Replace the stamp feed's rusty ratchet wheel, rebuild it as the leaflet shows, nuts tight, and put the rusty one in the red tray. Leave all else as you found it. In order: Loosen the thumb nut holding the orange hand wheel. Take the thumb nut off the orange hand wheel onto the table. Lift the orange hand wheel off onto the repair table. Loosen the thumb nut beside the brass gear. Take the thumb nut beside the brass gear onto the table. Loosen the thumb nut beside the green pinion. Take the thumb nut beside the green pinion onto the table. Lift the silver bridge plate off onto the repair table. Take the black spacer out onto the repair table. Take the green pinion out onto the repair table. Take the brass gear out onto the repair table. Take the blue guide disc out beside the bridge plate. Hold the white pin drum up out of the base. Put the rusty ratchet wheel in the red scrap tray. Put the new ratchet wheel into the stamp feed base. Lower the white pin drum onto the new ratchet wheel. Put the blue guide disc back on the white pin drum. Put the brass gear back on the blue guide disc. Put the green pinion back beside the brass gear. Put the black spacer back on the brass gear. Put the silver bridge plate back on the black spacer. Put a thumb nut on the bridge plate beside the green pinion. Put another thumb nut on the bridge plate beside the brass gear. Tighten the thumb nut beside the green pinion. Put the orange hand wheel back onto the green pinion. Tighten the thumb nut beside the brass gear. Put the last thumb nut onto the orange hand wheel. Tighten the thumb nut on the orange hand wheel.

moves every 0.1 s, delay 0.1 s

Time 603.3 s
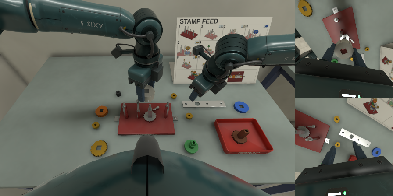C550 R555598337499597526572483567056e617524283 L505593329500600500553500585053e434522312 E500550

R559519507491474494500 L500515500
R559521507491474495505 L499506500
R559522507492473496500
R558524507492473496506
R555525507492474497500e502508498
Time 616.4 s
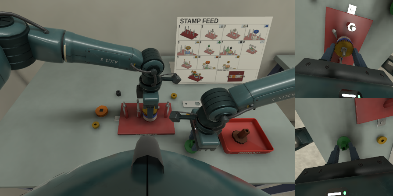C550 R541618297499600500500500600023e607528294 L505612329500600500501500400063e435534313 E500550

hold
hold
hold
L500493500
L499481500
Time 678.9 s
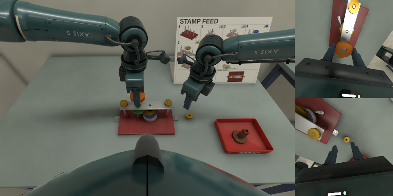C550 R543608330500600500556500583042e605528296 L494593329501600500500500400050e423523310 E500550

R507534500500477500500 Le502497500
R502522500500490500500
R500510500 L500499500
hold
hold
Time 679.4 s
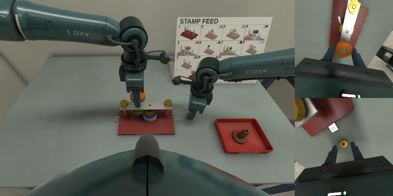C550 R546620330500600500529500596042e605533297 L494593329501600500500500400050e423522309 E500550

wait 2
R499506500 L499504500
R499512499 L499508500499500501500
R499515499 L499514500
R500514500 L500516500
R500508500 L500513499
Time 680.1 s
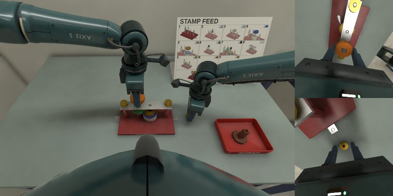C550 R545625330500600500529500596042e604536298 L494597329500600499500499400050e424525310 E500550

R500503500 L500508500
L500505500
L500505500
hold
hold
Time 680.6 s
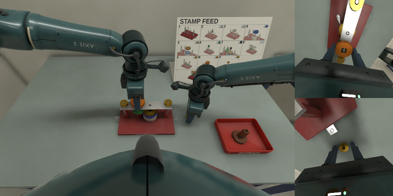C550 R545626330500600500529500596042e604536298 L494601329500600499500499400050e424526311 E500550

L500500500
hold
L500501500
L500504500
R500500500500500500474 L500508500500500500512
hold
L500502500
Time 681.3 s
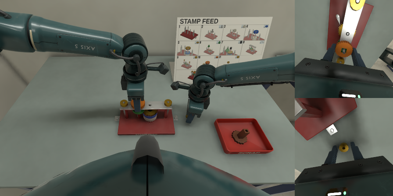C550 R545626330500600500529500596038e604536298 L494603329500600499500499400057e424528311 E500550

hold
hold
hold
R500498500 L500498500
R500488500 L498488500
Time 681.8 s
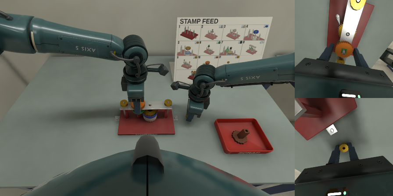C550 R545626330500600500529500596026e604536298 L494603329500600499500499400062e424528311 E500550

R498474500500498500500 L493476499500500500509
R493459500500490500500 L479466497
R485449500500479500500 L464462494500500500518
R475449499500464500500 L451465492
R468455499500453499500e481478509 L445472491500500500514e451487470
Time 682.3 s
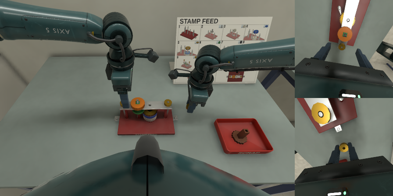C550 R540605330499600500500500600026e603527297 L480587327500600500500500400082e410520304 E500550

R465464499500447499500e476482512 L442477491e451491465
R464471500499446500500e475488512 L441480491500500500514e453497462
R465478500499446500500 L442484490e456503460
R464482500500446500500 L444486491499500501508e461506460
R464485499500445500500 L455490493e472507468
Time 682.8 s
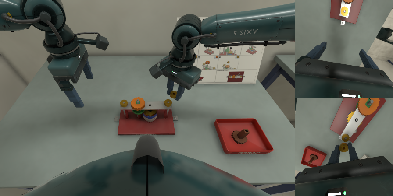C550 R521591330500600500417500556026e590520304 L450577322500600500500500400110e385519284 E500550

R464488499500445500500 L468494495e481505476
R464491499500445500500 L484497497
R465493499500445500500
R465495500500446500500 L500500501500500500500
R466498500500448500500
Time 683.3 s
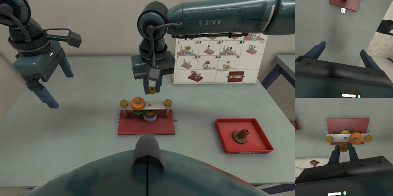C550 R502586329500600500408500461026e574522309 L442575321500600500500500400110e380520277 E500550

R472502499500458500500
R481505499500471500500
R491504500500485500500
hold
hold
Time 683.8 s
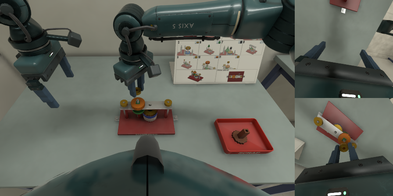C550 R493587329500600500435500424026e566525311 L442575321500600500500500400110e380520277 E500550

hold
R500507499500500501500
R500513499
R500517498500499500500
R500516499
R500512499
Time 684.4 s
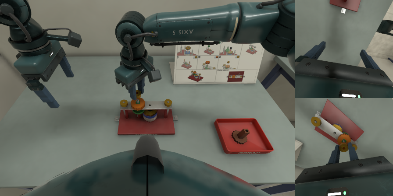C550 R493592329500600500436500423026e566528312 L442575321500600500500500400110e380520277 E500550

R500507500
R500506500e499499500
R500507500
R500507500
R500507500
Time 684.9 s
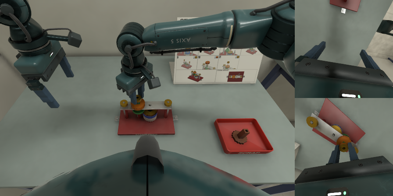C550 R493597329500600500436500423026e565529312 L442575321500600500500500400110e380520278 E500550

hold
R500501500
hold
hold
R500501500500522500500
R500501499500545500500
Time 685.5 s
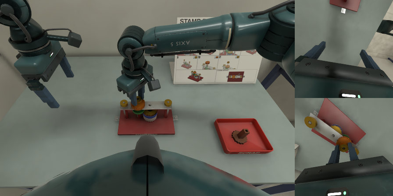C550 R493598329500600500434500425026e565529312 L442575321500600500500500400110e380520278 E500550

R500501499500557500500
R500501499500560500500
R500501499500562500500e499493499
R500501500500562500500
R500501500500562500500
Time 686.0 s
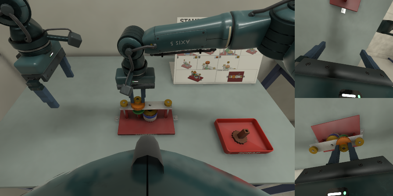C550 R493598329500600500400500509026e565528312 L442575321500600500500500400110e380520277 E500550

R500501500500562500500 L500500500
R500501500500562500500
R500501500501562500500e497492499
R500501500501562500500
R500501500500561500500
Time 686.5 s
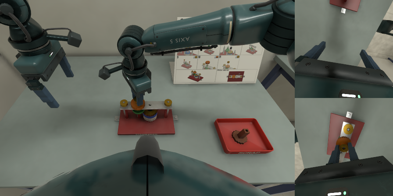C550 R493598329500600500475500597026e564524311 L442575321500600500500500400110e380520278 E500550

R500501500500562500500
R500501500500562500500e497490498
R500501500500562500500
R500501500500562500500
R500501500500562500500
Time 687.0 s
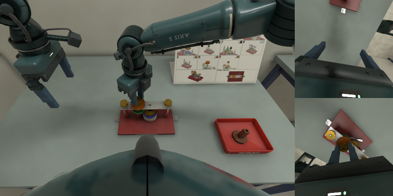C550 R493598329499600499576501565026e562519310 L442575321500600500500500400110e380520278 E500550

R500501500500562500500
R500501500500562500500
R500501500500561500500e494488497
R500501500500562500500
R500501500500561500500
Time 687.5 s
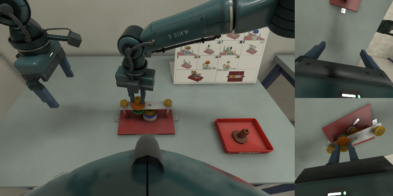C550 R493598329499600499596501470026e561516309 L442575321500600500500500400110e380520278 E500550

R501501500500559500500
R501501500500553500510
R501501500500533500500
R500501500500509500500
R499500500500478500500
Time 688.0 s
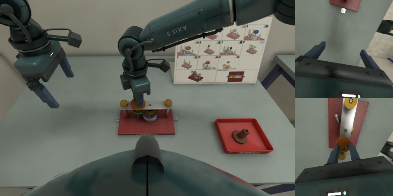C550 R494598329499600500532500405036e558511308 L442575321500600500500500400110e380520277 E500550

R499500500500453500500
R500500501500441500500
R500500501501439500500
R500500500501438500500
R500500499500438500500e504508502
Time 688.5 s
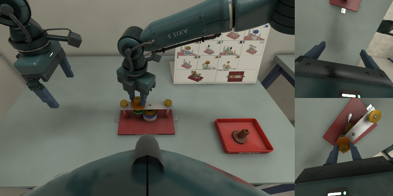C550 R493598329499600500589501454036e560515309 L442575321500600500500500400110e380520277 E500550

R500500500500439500500
R500500500500438500500
R500501500500438499500
R500500500500439500500
R500500500500439500500
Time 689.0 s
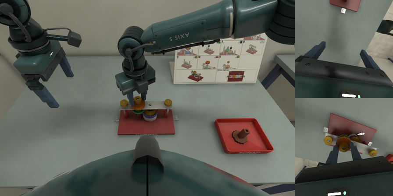C550 R493598329500600500580501560036e563520310 L442575321500600500500500400110e380520277 E500550

R500500500500438500500
R500501500500438500500
R500500500500438500500e501504501
R500500500500438500500
R499500500500438500500
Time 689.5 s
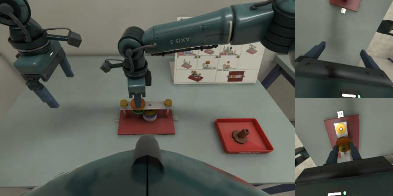C550 R493599329499600500470500595036e564525311 L442575321500600500500500400110e380520277 E500550

R500500500500439500500
R500500500500439500500
R500500500500438500500
R500500500500438500500
R500500500500439500500
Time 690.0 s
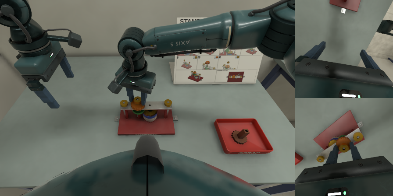C550 R493599329499600500401499514036e565529312 L442575321500600500500500400110e380520278 E500550

R500500500500439500500
R500500500500439500500e500501500
R500500500500444499480
R500500500501464500500
R500500500500485500500
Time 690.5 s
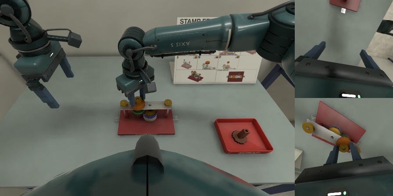C550 R493599329500600500438500422028e566530312 L442575321500600500500500400110e380520277 E500550

R500500500500497500500
hold
hold
R500500500500525500500
R500500500500549500500
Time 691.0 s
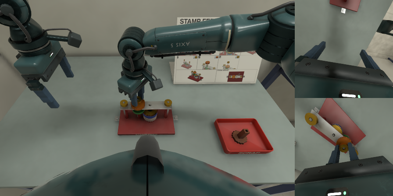C550 R493599329499600500432500426026e566530312 L442575321500600500500500400110e380520277 E500550

R500500500500560500500
R500500500500561500500e499493499
R500500500500562500500
R500500500500562500500
R500500500500562500500
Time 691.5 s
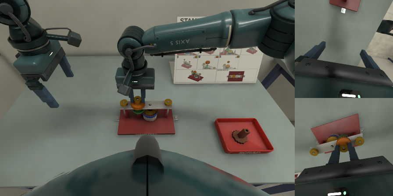C550 R493598329500600500404500527026e565527312 L442575321500600500500500400110e380520277 E500550

R500500500500562500500
R500500500500562500500
R500500500500562500500e498491499
R500500500500561500500
R500500500500562500500
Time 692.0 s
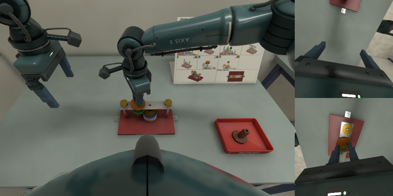C550 R493599329500600499481500598026e564525311 L442575321500600500500500400110e380520278 E500550

R500500500500562500500
R500500500500562500500
R500500500500562500500e497490498
R500500500500562500500
R500500500500562500500
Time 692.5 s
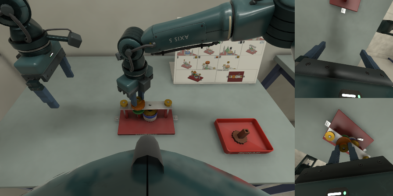C550 R493599329499600499580501560026e563520311 L442575321500600500500500400110e380520278 E500550

R500500500500562500500
R500500500500562500500
R500500500500562500500e494488497
R500500500500561500500
R500500500500562500500
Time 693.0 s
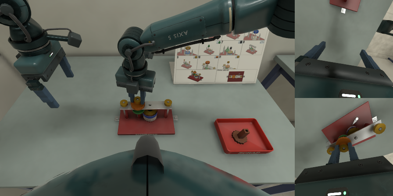C550 R493599329499600500589501454026e560515309 L442575321500600500500500400110e380520278 E500550

R500500500500561500500
R500500500500557500510
R500500500500537500500
R500500500500510500500
R500500500500478500500
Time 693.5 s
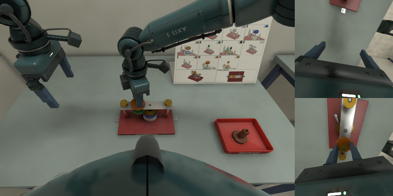C550 R493599329499600500533500406036e558511308 L442575321500600500500500400110e380520278 E500550

R500500500500453500500
R500500500500441500500
R500501500500438500500
R500500500501438500500
R500500500501438500500
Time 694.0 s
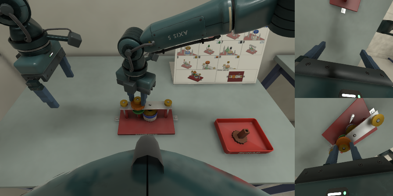C550 R493599329499600500597501476036e561517310 L442575321500600500500500400110e380520277 E500550

R500500500500439500500e503507502
R500500500500439499500
R500500500500439500500
R500501500500438500500
R500500500500438500500
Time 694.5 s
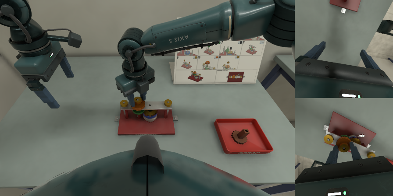C550 R493599329499600500565501576036e563522311 L442575321500600500500500400110e380520277 E500550

R500500500500438500500
R500500500500439500500
R500500500500438500500
R500500500500438500500
R500500500500439500500e501502500
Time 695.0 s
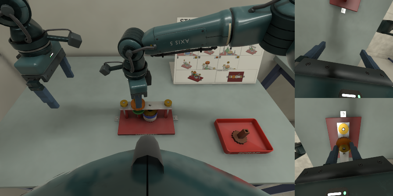C550 R493599329499600500459500591036e565526311 L442575321500600500500500400110e380520277 E500550

R500500500500439500500
R500500500500438500500
R500500500500438500500
R500500500500438500500
R500500500500439500500
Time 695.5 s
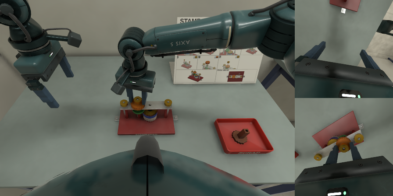C550 R493599329499600500401499515036e565528312 L442575321500600500500500400110e380520277 E500550

R500500500500444500480
R500500500500464500500
R500500500501485500500
hold
hold
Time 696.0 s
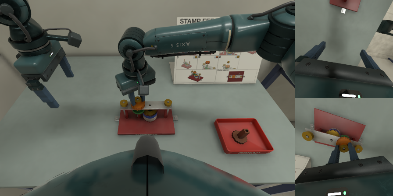C550 R493599329499600500413499451027e566530312 L442575321500600500500500400110e380520277 E500550

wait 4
R499500499
hold
hold
R499500499500524500500
R499500499500549500500e496495500
R499500499499560500500
R499500499499561500500
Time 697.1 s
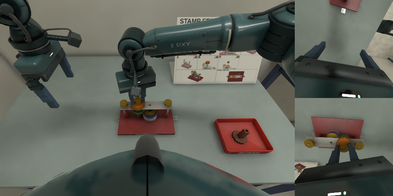C550 R493599329499600500400499494027e565529312 L442575321500600500500500400110e380520277 E500550

R499500499500562500500e498492499
R499500499500563500500
R499500499500562500500
R499500499500562500500
R499500499500562501500
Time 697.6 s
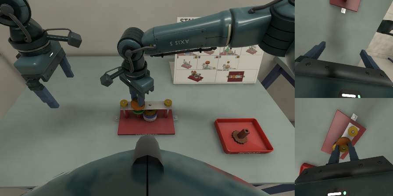C550 R493599329500600500451500587027e564526311 L442575321500600500500500400110e380520277 E500550

R499500499500562501500e498492499
R500500499500562500500
R500500499500561500500
R500500499500562500500
R500500499500562500500e496490498
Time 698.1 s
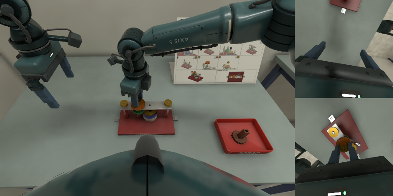C550 R493599329500600500556500583027e563522311 L442575321500600500500500400110e380520277 E500550

R499500499500561500500
R499500499500562500500
R499500499500562500500
R499500499500561500500
R499500499500561500500e494486496
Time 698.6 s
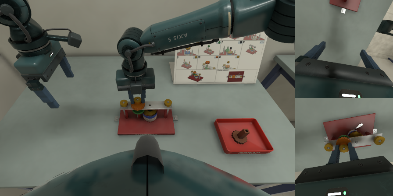C550 R493599329500600500599500485027e561518310 L442575321500600500500500400110e380520277 E500550

R499500499500562500500
R499500499500562500500
R499500499500557500510
R499500499500536500500
R500500499500510500500
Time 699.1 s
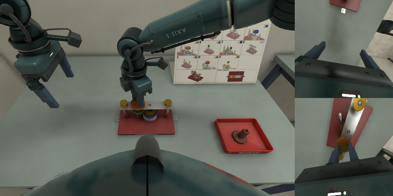C550 R493599329499600499537500407034e558512308 L442575321500600500500500400110e380520277 E500550

R501500500500478500500
R501500500500453500500
R500500500500441500500
R500500500500439500500
R500500501500439500500
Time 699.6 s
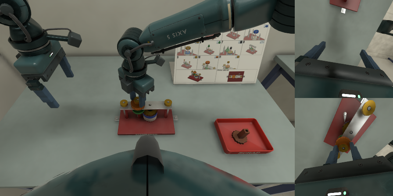C550 R493599328500600500584500446037e560516310 L442575321500600500500500400110e380520277 E500550

R500500501500439500500
R500500500500439500500
R500500500500438500500
R500500500500438500500
R500500500500439500500e502505501
